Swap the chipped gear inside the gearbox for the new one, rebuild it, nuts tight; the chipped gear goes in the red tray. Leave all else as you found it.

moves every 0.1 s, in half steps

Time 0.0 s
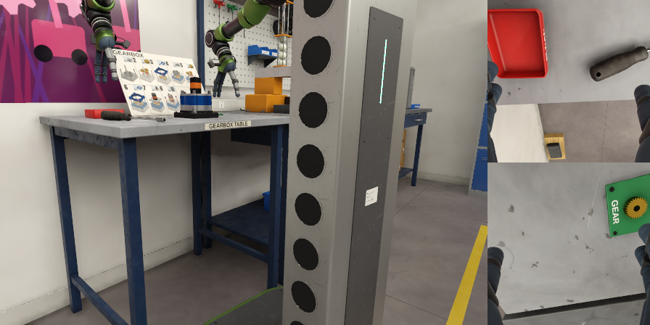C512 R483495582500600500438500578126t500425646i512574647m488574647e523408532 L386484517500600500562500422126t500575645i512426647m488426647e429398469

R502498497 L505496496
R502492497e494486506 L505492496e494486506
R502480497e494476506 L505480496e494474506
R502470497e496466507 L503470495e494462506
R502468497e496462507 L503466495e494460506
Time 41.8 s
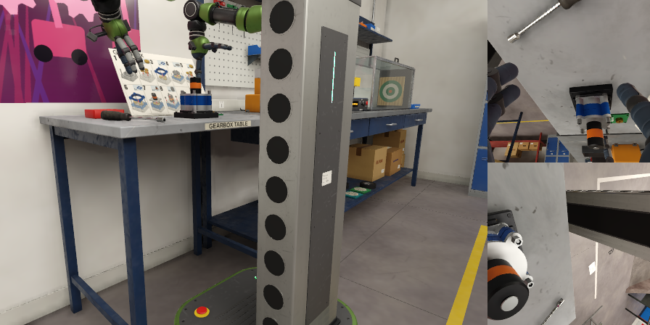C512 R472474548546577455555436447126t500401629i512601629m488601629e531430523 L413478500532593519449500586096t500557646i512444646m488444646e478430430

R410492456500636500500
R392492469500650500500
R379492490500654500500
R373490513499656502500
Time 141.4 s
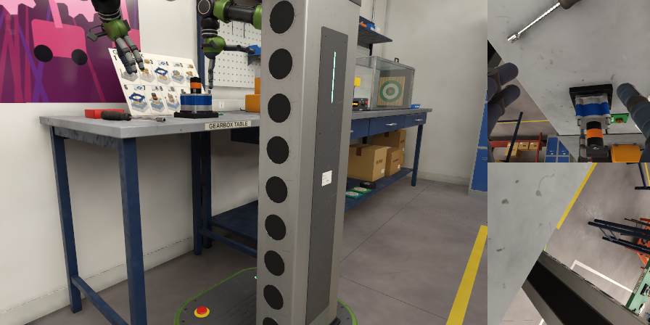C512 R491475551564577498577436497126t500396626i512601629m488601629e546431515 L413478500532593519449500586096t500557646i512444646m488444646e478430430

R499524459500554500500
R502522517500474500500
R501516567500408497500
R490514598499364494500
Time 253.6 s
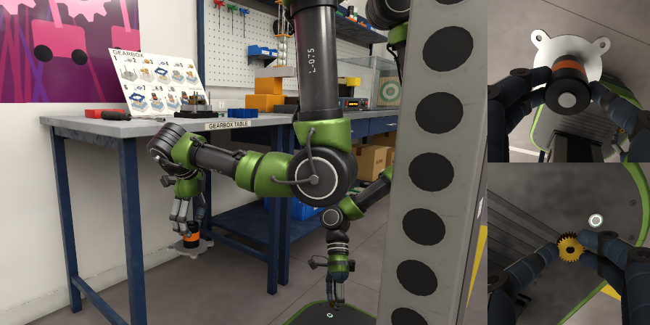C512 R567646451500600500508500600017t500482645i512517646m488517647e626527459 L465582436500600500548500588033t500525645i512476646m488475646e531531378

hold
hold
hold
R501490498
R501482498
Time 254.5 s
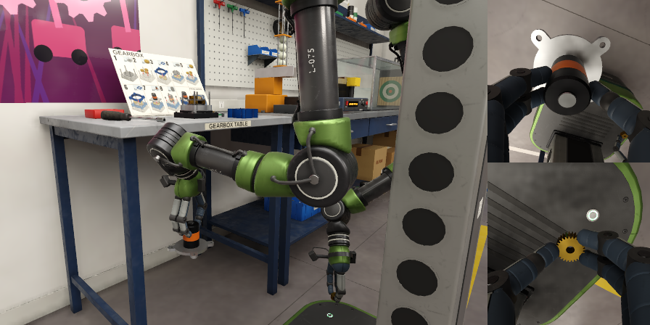C512 R567638451500600500508500600017t500482645i512517646m488517647e631525459 L465582436500600500548500588033t500525645i512476646m488475646e531531378

R493422509500504500500
R488416516500506500500
R478414526500514500500
R470414532500520500500
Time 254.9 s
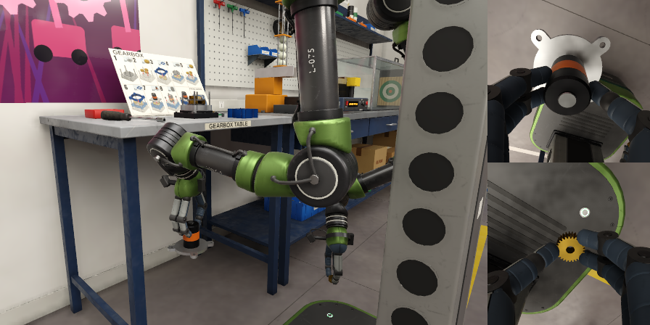C512 R565625454500600500513500599017t500482645i512517646m488517647e637522455 L465582436500600500548500588033t500525645i512476646m488475646e531531378

R467416540500524500500
R461420543500524500500
R459422547500522500500
R458426548500522500500
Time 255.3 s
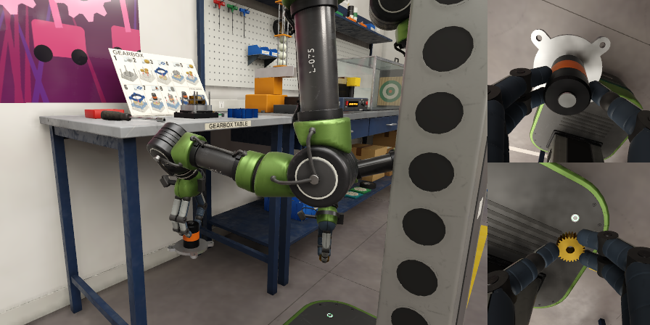C512 R559612461500600500526500597017t500482645i512516646m488517647e636521448 L465582436500600500548500588033t500525645i512476646m488475646e531531378

R456426550500520500500
R455428551500520500500
R454430553500520500500
R454432553500522500500
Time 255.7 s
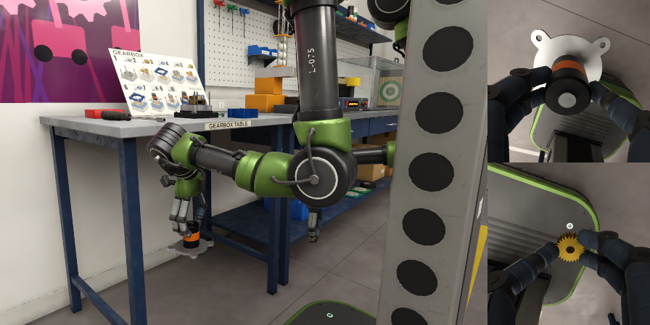C512 R551600469500600499537501593017t500482645i512516646m488517647e631523444 L465582436500600500548500588033t500525645i512476646m488475646e531531378

R453432554500524500500
R454432553500524500500
R456436550500524500500
R463442545500522500500
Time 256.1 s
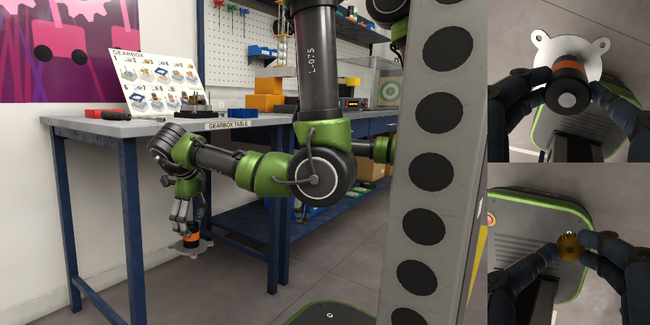C512 R544590478500600499549501587017t500482645i512516646m488517647e624526445 L465582436500600500548500588033t500525645i512476646m488475646e531531378

R468450538501518498500
R473458532501514498500
R479468524500512500500
R484476518
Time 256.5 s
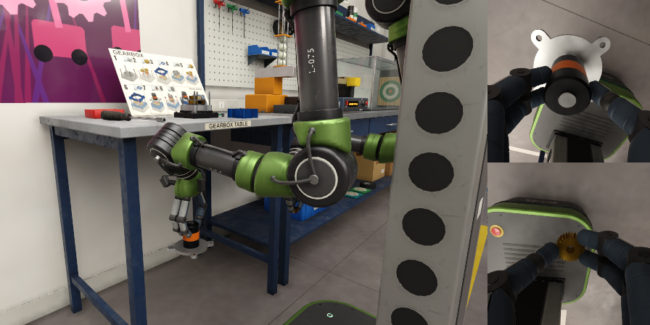C512 R539583483500600499556501583017t500482645i512516646m488517647e619528447 L465582436500600500548500588033t500525645i512476646m488475646e531531378

hold
R496492505502502501500
hold
hold
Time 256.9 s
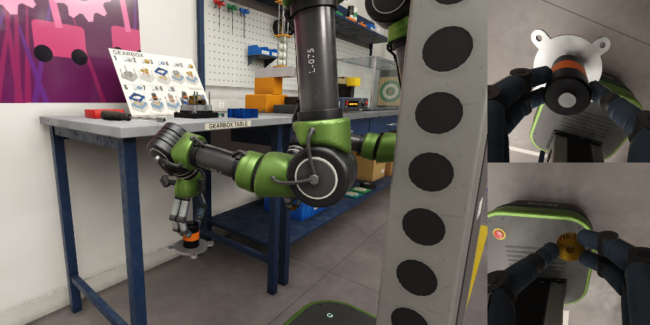C512 R538582484499600500557501582017t500482645i512516646m488517647e618528447 L465582436500600500548500588033t500525645i512476646m488475646e531531378

hold
R501498498 L503494500
R501492498e499494502 L503490500e500494500
R501486498e499486502 L503482500e500486500
R500476500e499478502 L501474498e500476500
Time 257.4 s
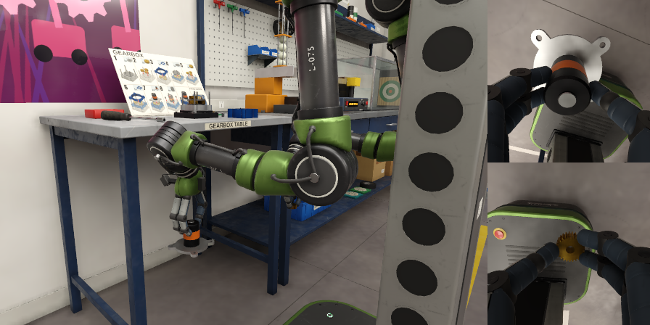C512 R538580484499600500557501582017t500482645i512516646m488517647e618527447 L465580436500600500548500588033t500525645i512476646m488475646e531531378

R500468500e499468502 L500466500e500468500
R500460500e499460502 L500458500e500460500
R503452500e499452502 L500450500e500452500
R503444500e500448500 L501442498e500448500
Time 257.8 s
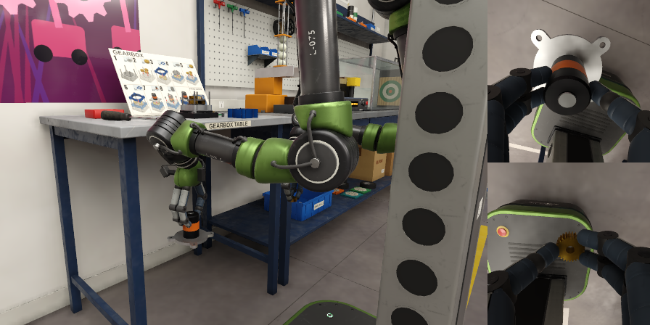C512 R538574484499600500557501582017t500482645i512516646m488517647e618522448 L465574436500600500548500588033t500525645i512476646m488475646e531525378

R503438500e499446502 L501434498e500446500
R501432498e499446502 L501428498e499446502
R501438498e499446502 L501432498e499446502
R501442498e499446502 L500438500e500446500
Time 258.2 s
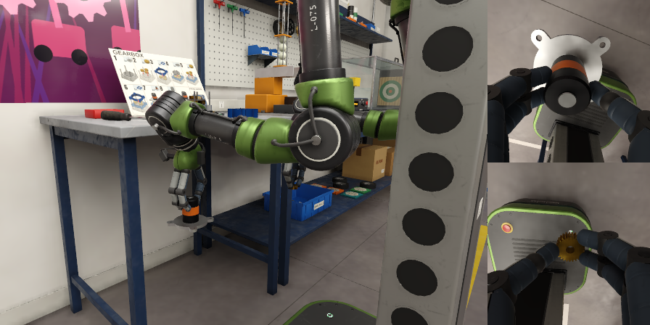C512 R538564484499600500557501582017t500482645i512516646m488517647e618513447 L465563436500600500548500588033t500525645i512476646m488475646e531516378

R501444498e499446502 L500442500e500446500
R500442500e499446502 L500442500e500446500
R500446500e499446502 L503444500e500446500
R500446500e499446502 L503442500e500446500
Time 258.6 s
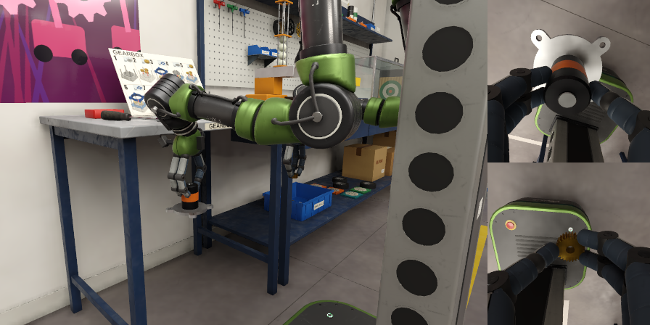C512 R538555484499600500557501582017t500482645i512516646m488517647e618504448 L465555436500600500548500588033t500525645i512476646m488475646e531507378

R503448500e500446500 L503444500e500446500
R503444500e500446500 L501440498e500446500
R503444500e500446500 L501442498e500446500
R501444498e499446502 L501442498e500446500
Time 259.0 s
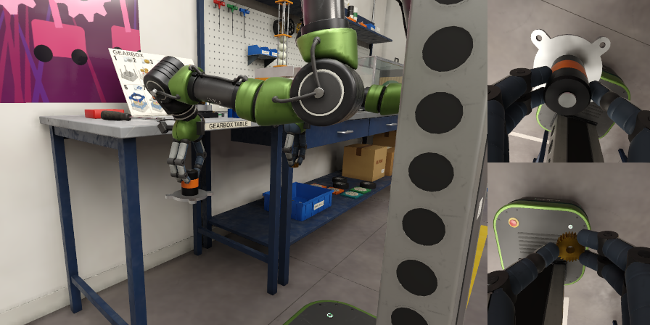C512 R538546484499600500557501582017t500482645i512516646m488517647e618495447 L465546436500600500548500588033t500525645i512476646m488475646e531498378

R501446498e499446502 L501444498e500446500
R501448498e499446502 L501444498e500446500
R501448498e499446502 L500444500e500446500
R501444498e499446502 L500440500e500446500
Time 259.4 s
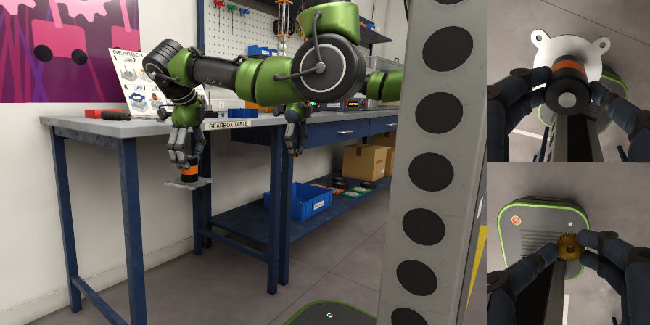C512 R538538484499600500557501582017t500482645i512516646m488517647e618487447 L465537436500600500548500588033t500525645i512476646m488475646e531490378

R501442498e499446502 L500440500e500446500
R501442498e499446502 L503440500e500446500
R503444500e499446502 L503442500e500446500
R503446500e499446502 L503444500e500446500
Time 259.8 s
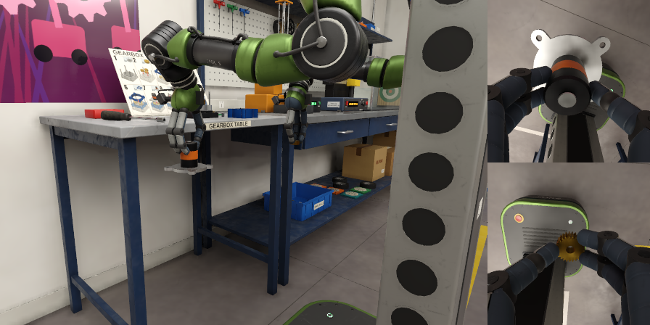C512 R538528484499600500557500582017t500482645i512516646m488517647e618478448 L465528436500600500548500588033t500525645i512476646m488475646e531481378

R503446500e499446502 L501444498e500446500
R501446498e499446502 L501444498e500446500
R501446498e499446502 L501444498e500446500
R501444498t500507498i500495499m500493498e499446502 L501440498e500446500
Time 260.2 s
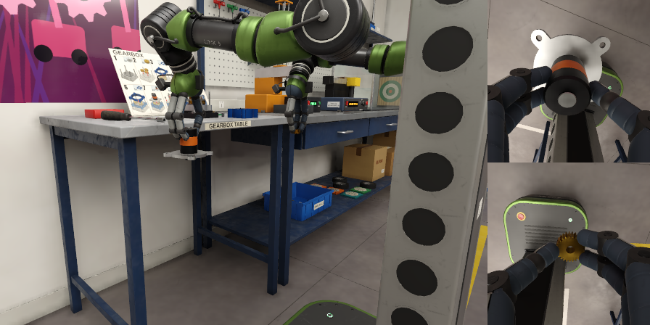C512 R538520484499600500557501582017t500482645i512517646m488517647e618469447 L465520436500600500548500588033t500525645i512476646m488475646e531472378

R501446498e499446502 L501442498e500446500
R501446498e499446502 L501442498e500446500
R501446498e499446502 L503442500e500446500
R503444500e499446502 L503442500e500446500
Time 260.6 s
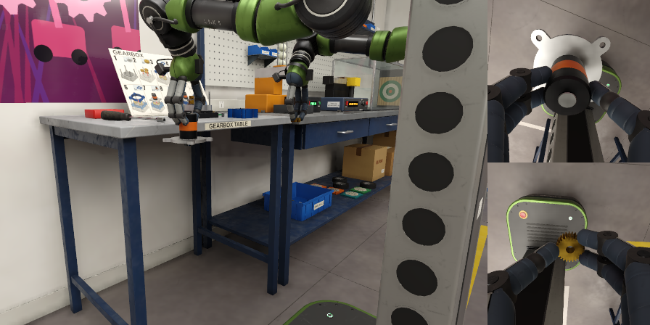C512 R538511484499600500557501582017t500482645i512517647m488516647e618460448 L465511436500600500548500588033t500525645i512476646m488475646e531463378

R503446500e499446502 L503444500e500446500
R503446500e499446502 L501444498e500446500
R501444498e499446502 L501442498e499446502
R501446498e499446502 L500442500e499446502
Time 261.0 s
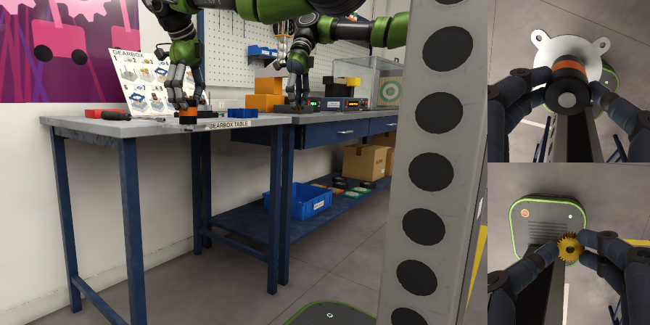C512 R538502484499600500557501582017t500482645i512517647m488516647e618452447 L465502436500600500548500588033t500525645i512476646m488475646e531455378

R501444498e499446502 L500442500t500473490i500524490m500524491e499446502
R503446500e499446502 L501444498e500446500
R503446500e499446502 L501442498e500446500
R503444500e499446502 L503440500e500446500
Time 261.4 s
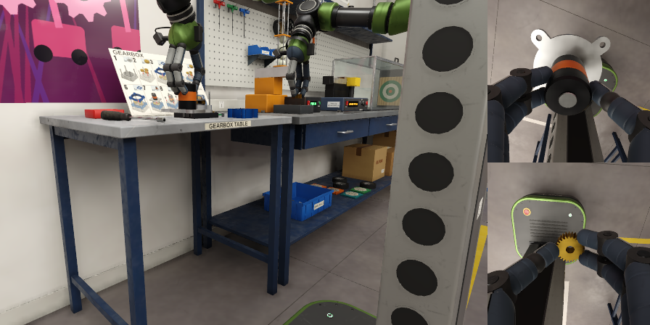C512 R538494484499600500557501582017t500482645i512517647m488516647e618443447 L465494436500600500548500588033t500526645i512477646m488476646e531446378

R501446498e499446502 L503442500e500446500
R501448498e499446502 L503444500e500446500
R501452498e499446502 L501450498e500446500
R501458498e499448502 L501456498e500448500
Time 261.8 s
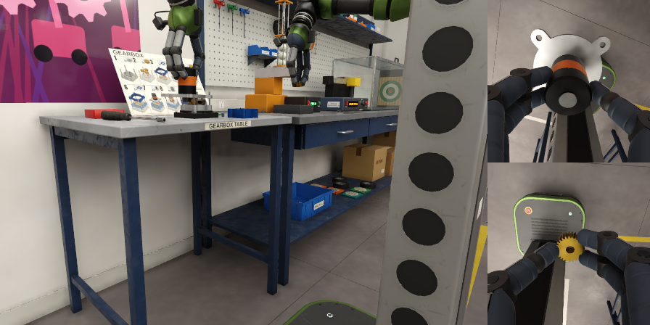C512 R538485484499600500557501582017t500482645i512517647m488516647e618434448 L465485436500600500548500588033t500526645i512477646m488476646e531437378

R501466498e499458502 L501464498e500458500
R503476500e500470500 L501474498e500470500
R503486500500500500500 L501482498
hold
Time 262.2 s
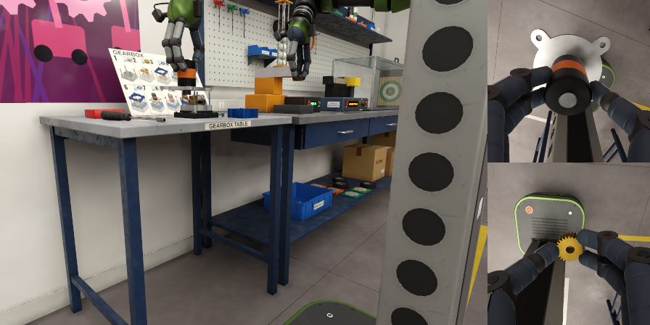C512 R538482484500600500557501582017t500482645i512517647m488516647e618428447 L465482436500600500548500588033t500526645i512477646m488476646e531431378

hold
R501496498 L503494500
hold
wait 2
B501500500
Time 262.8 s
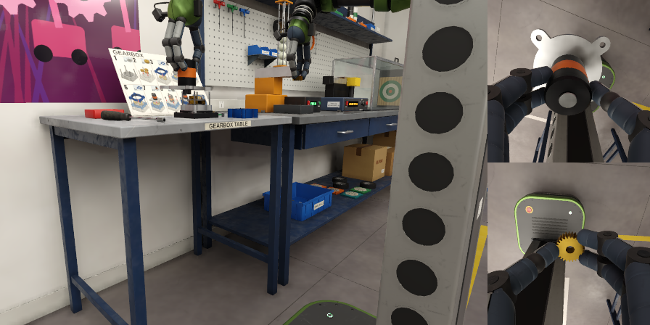C512 R538482484500600500557501582017t500482645i512517647m488516647e618428448 L465482436500600500548500588033t500526645i512477646m488476646e531431378

B506500500
B515500500
B526500500
B536501501
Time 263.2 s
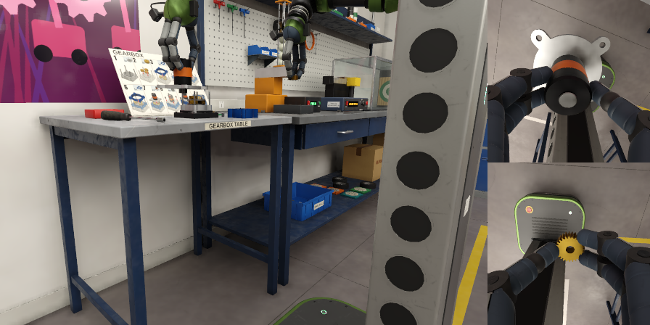C512 R534481488499600500557500582017t500482645i512517647m488516647e614428451 L461481440499600500548500588033t500526645i512477646m488476646e527431382

B545501501
B552501501
B558501500
B561501500
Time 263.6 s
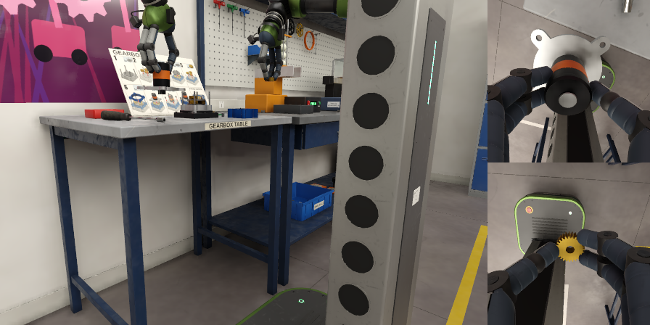C512 R517482504500600500557501582017t500482645i512517647m488516647e599428465 L444482456500600500547500588033t500526645i512477646m488476646e513431396

B563501501
B563501501
B562501501
B558500500
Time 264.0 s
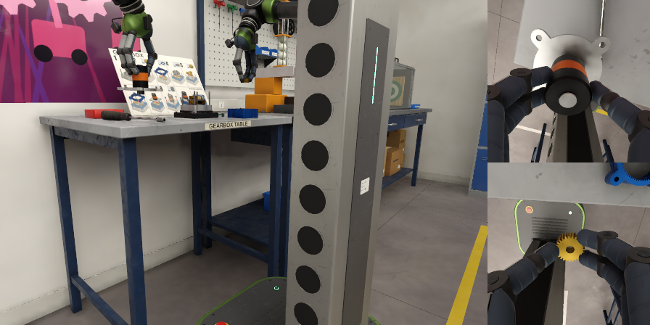C512 R498482521500600500557501582017t500482645i512517647m488516647e581428483 L425482474500600500547500588033t500526645i512477646m488476646e494431413

B552501501
B545501501
B536501501
B527500500
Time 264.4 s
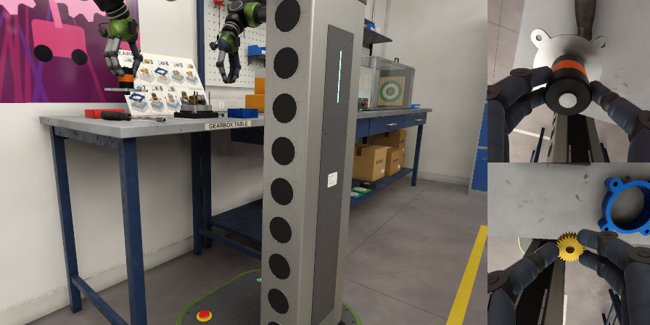C512 R485482534500600499557501582017t500482645i512517647m488516647e567428496 L412482486500600500547500588033t500526645i512477646m488476646e481431426

B516500500
hold
hold
hold
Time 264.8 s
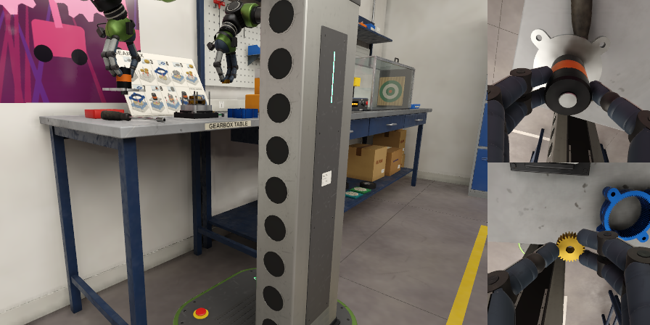C512 R484482535500600500557501582017t500482645i512517647m488516647e564428499 L411482487500600500547500588033t500526645i512477646m488476646e478431429

hold
hold
hold
hold
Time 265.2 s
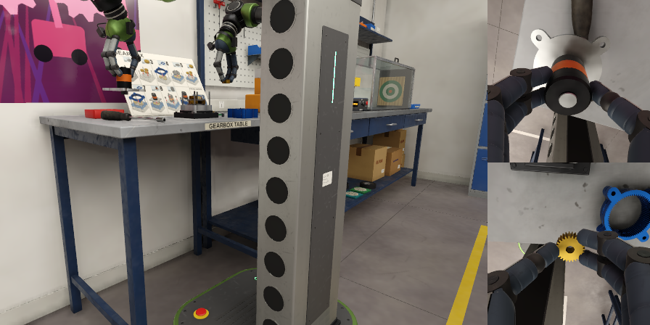C512 R484482535500600500557501582017t500482645i512517647m488516647e564428499 L410482487500600500547500588033t500526645i512477646m488476646e477431429

hold
hold
hold
R495500503500496500500
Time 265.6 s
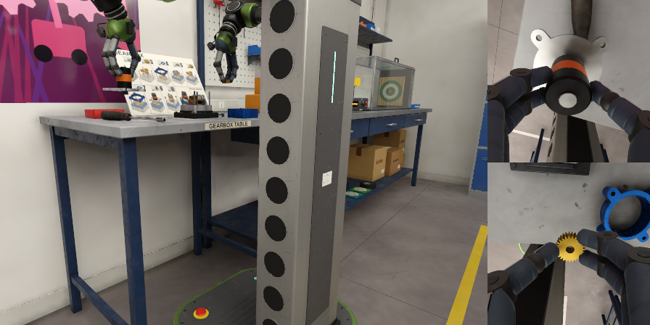C512 R484482535500600500557501582017t500482645i512517647m488516647e564428499 L411482487500600500547500588033t500526645i512477646m488476646e477431429

R484500510500494500500
R471502521500488500500
R461502528500484500500
R450504534500478500500
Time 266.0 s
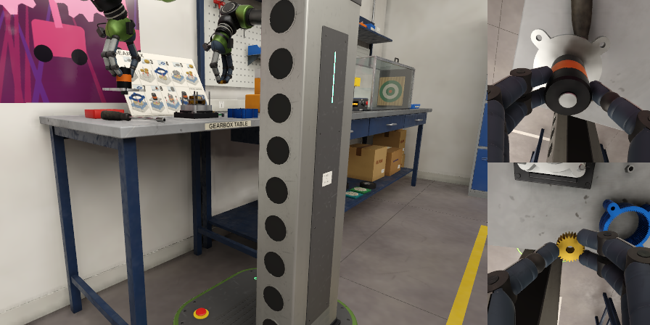C512 R479482538500600500551500586017t500482645i512517647m488516647e559430503 L410482487500600500547500588033t500526645i512477646m488476646e477431429

R441504540500476500500
R435504543500472500500
R433504544500472500500
R438502540502474501500
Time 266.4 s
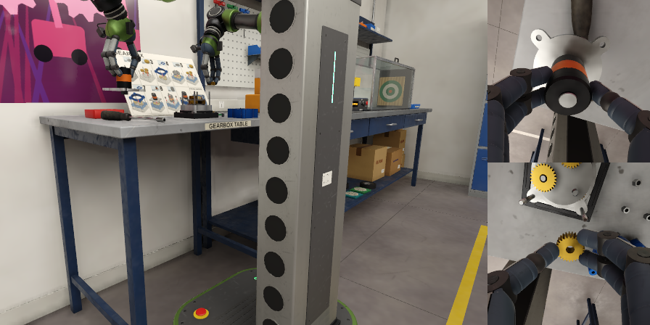C512 R468483545500600499537501593017t500482645i512517647m488516647e547432511 L410482487500600500547500588033t500526645i512477646m488476646e477431429

R446502536502478501500
R459500529502482501500
R471500521500486500500
R483500512
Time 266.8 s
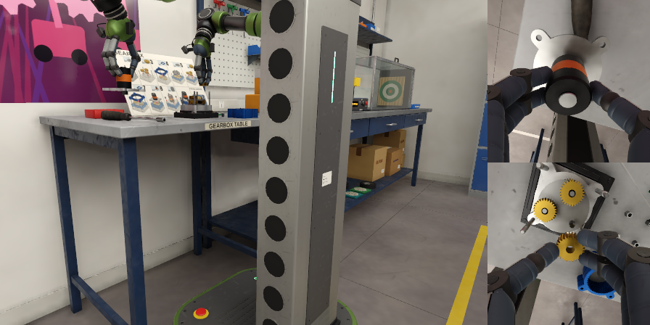C512 R461484550500600500528500596017t500482645i512517647m488516647e538432518 L410482487500600500547500588033t500526645i512477646m488476646e477431429

hold
R499498502
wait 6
R504498498
hold
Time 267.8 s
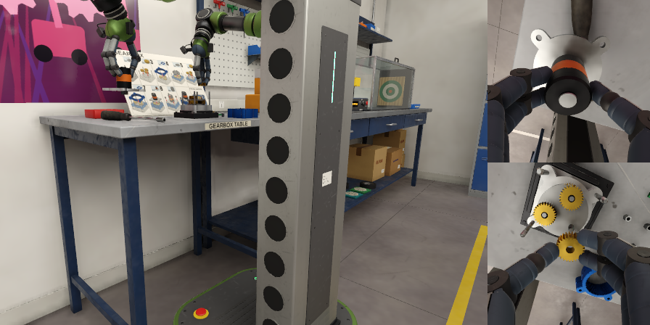C512 R460484551500600500527500596017t500482645i512517647m488516647e536432519 L410482487500600500547500588033t500526645i512477646m488476646e477431429

hold
hold
R503500500
R503504500
R503508500
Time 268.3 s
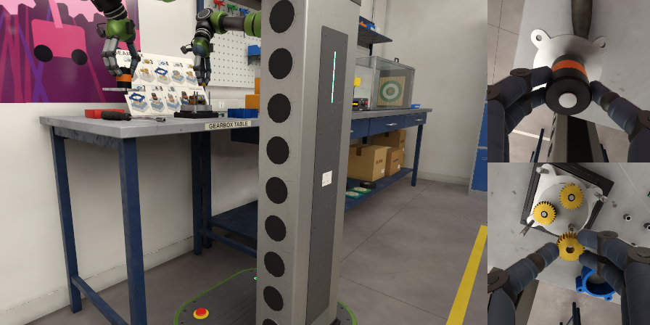C512 R461484551500600500527500596017t500482645i512517647m488516647e537432519 L410482487500600500547500588033t500526645i512477646m488476646e477431429

R502512501
R502514501500500503500
R502514501 Lt500472489i500523491
R503514500
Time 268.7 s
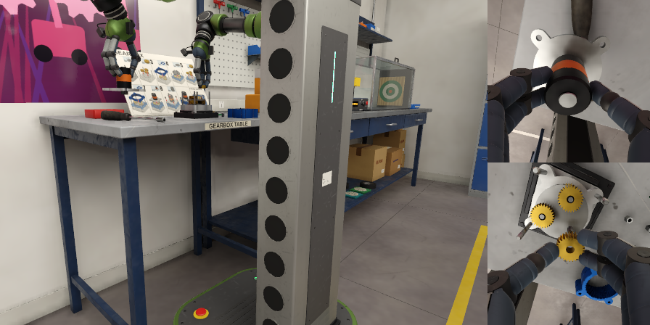C512 R461486551499600500527500596017t500482645i512517647m488516647e537432519 L410482487500600500547500588033t500526645i512477646m488476646e477431429

R503514500499500502500
R503514500499500502500
R502514501
R500512500500500503500
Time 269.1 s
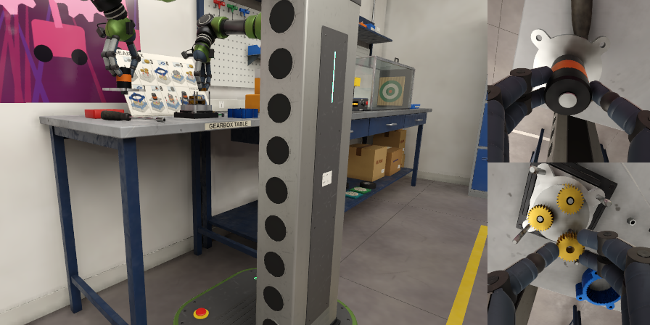C512 R461489551498600499527501596017t500482645i512517647m488516647e537432519 L410482487500600500547500588033t500526645i512477646m488476646e477431429

R500514500
R501514498
R503514500i500494498m500494498
R503514500
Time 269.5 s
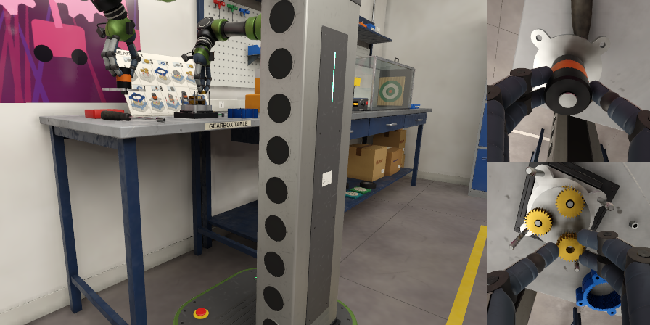C512 R461491551498600499527501596017t500482645i512516647m488517647e537432519 L410482487500600500547500588033t500526645i512477646m488476646e477431429

R503514500
R501514498
R501514498
R501512498
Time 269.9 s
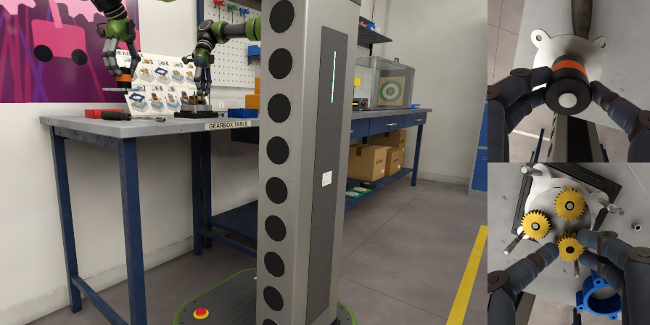C512 R461494551497600499527501596017t500482645i512516647m488516647e537432519 L410482487500600500547500588033t500526645i512477646m488476646e477431429

R503514500
R503512500
hold
R503504500
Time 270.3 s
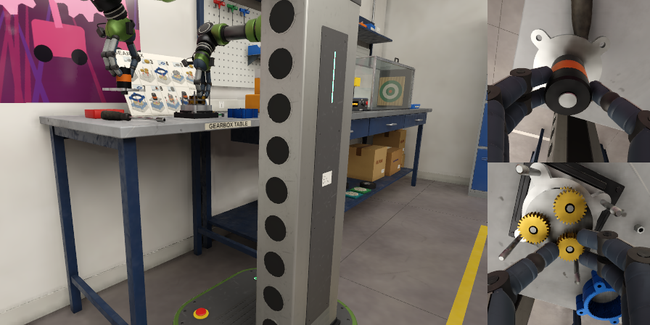C512 R461496551498600499527501596017t500482645i512516647m488516647e537432519 L410482487500600500547500588033t500526645i512477646m488476646e477431429

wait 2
Rt500505499i500496499m500496499
Rt500501500i500499500m500499500
Rt500499500i500501500m500501500
Rt500498500i500502500m500502500
Rt500497500i500504500m500504500
hold
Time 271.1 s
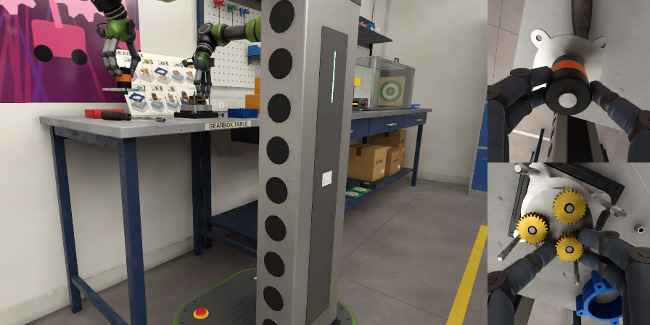C512 R461496551498600499527501596022t500479646i512519647m488518647e537432519 L410482487500600500547500588033t500526645i512477646m488476646e477431429

hold
Ri500502500m500502500
R501496498
R501488498
R501476498
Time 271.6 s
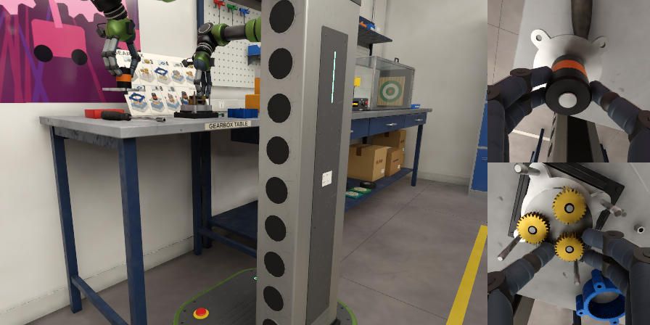C512 R461496551498600499527501596027t500478646i512522647m488522647e537432519 L410482487500600500547500588033t500526645i512477646m488476646e477431429

R500460497
R497450498500504500500
R492456497498522499500
R487468497500542497500
